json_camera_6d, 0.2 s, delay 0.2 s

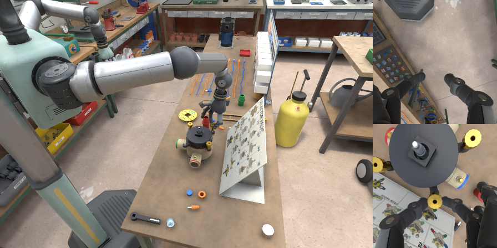R 135 -1 1050, -11 81 58, -37 -58 73, 20, tips 0 -20 144, 23 77 145, 0 18 146, -23 78 145. L -463 -328 1288, 5 75 66, -73 -43 54, 32, tips 0 26 145, 23 -103 129, 0 -24 147, -23 -100 131. Base. Camera 857, -5 -76 -65
{"right": {"position": [0.135, -0.001, 1.050], "rotation": [-0.921, 0.132, -0.365, -0.372, -0.575, 0.729], "gripper": 0.020, "thumb": [0.000, -0.020, 0.144], "index": [0.023, 0.077, 0.145], "middle": [0.000, 0.018, 0.146], "ring": [-0.023, 0.078, 0.145]}, "left": {"position": [-0.463, -0.328, 1.288], "rotation": [-0.685, 0.503, -0.527, -0.727, -0.427, 0.538], "gripper": 0.032, "thumb": [0.000, 0.026, 0.145], "index": [0.023, -0.103, 0.129], "middle": [0.000, -0.024, 0.147], "ring": [-0.023, -0.100, 0.131]}, "base": [0.000, 0.000, 0.000]}

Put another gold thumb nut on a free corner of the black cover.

{"right": {"position": [0.135, 0.004, 1.052], "rotation": [-0.922, 0.134, -0.364, -0.371, -0.576, 0.728], "gripper": 0.005, "thumb": [0.000, -0.002, 0.136], "index": [0.023, 0.078, 0.145], "middle": [0.000, -0.009, 0.134], "ring": [-0.023, 0.079, 0.145]}, "left": {"position": [-0.464, -0.328, 1.287], "rotation": [-0.685, 0.504, -0.527, -0.727, -0.427, 0.538], "gripper": 0.032, "thumb": [0.000, 0.026, 0.145], "index": [0.023, -0.103, 0.129], "middle": [0.000, -0.024, 0.146], "ring": [-0.023, -0.103, 0.128]}, "base": [0.000, 0.000, 0.000]}
